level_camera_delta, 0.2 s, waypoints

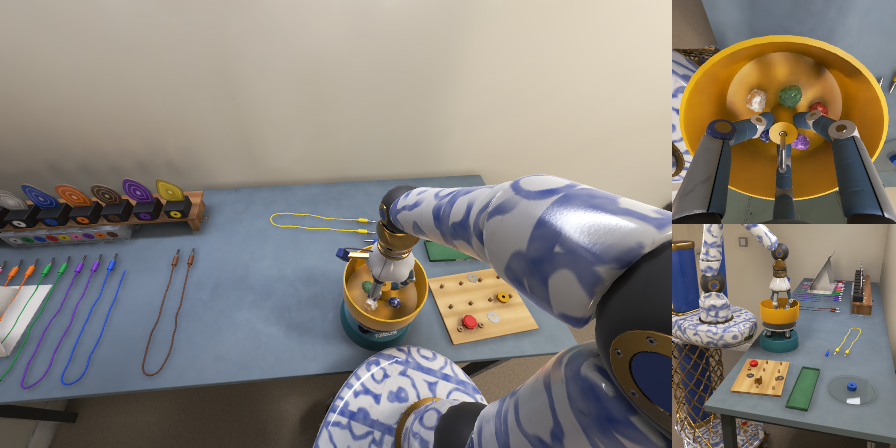R 103 572 276, 0 100 0, 55 0 83, 27, tips 0 -21 146, 18 10 146, -20 12 146. Base. Head 19 52. Camera 753, 0 79 61, 100 0 0

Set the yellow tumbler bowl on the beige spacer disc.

R501511499500500500485t500515493i482490490m518488490 B500500500
